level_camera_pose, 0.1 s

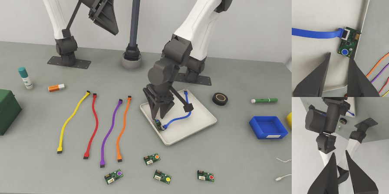R -77 288 572, 84 54 -7, -31 59 74, 21. L 95 546 442, -24 95 -20, -86 -30 -41, 37. Camera 570, 6 71 70, 100 -9 0
R481572393584554493469559574021 L524637361476595480414470459037

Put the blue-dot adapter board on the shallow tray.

L524634362476595481414470459037
